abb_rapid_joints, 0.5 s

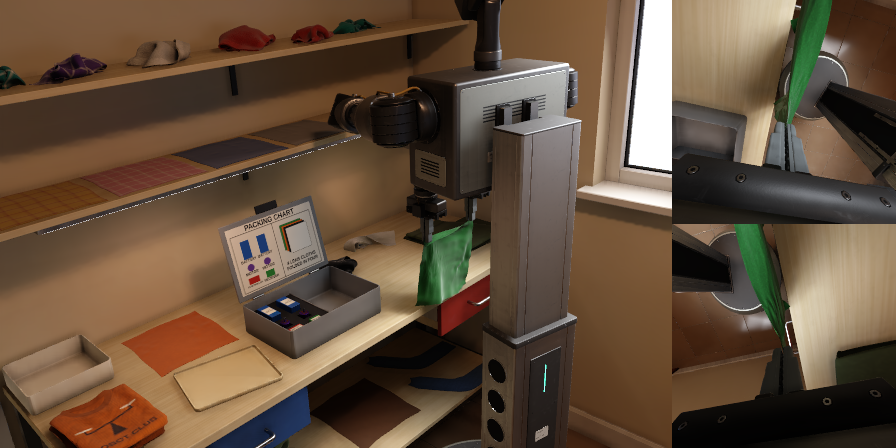R joints 85 18 -120 137 -71 -26 102, 304 -174 1018, 0 0 -100, 97 24 0, 2. L joints 84 -10 -117 130 -73 -21 152, 253 33 1018, 0 0 -100, -97 -24 0, 2. Torso joints 939. Base. Camera -1119 1072 1746, 82 -44 -36, -50 -86 -7
T_ROB_R: MoveAbsJ [85.2,18.3,-120.0,137.4,-71.1,-25.9,102.2], vmax, fine, tool0;
T_ROB_R: g_MoveTo 1.7;
T_ROB_L: MoveAbsJ [84.3,-10.4,-117.1,129.7,-72.8,-20.9,151.9], vmax, fine, tool0;
T_ROB_L: g_MoveTo 2.0;
Set_torso [939.1];
Set_base [0.0,0.0,0.0];

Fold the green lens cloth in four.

T_ROB_R: MoveAbsJ [77.7,19.6,-121.5,130.7,-68.8,-25.7,94.4], vmax, fine, tool0;
T_ROB_R: g_MoveTo 0.0;
T_ROB_L: MoveAbsJ [76.0,-7.5,-119.8,123.0,-68.5,-23.2,142.2], vmax, fine, tool0;
T_ROB_L: g_MoveTo 2.1;
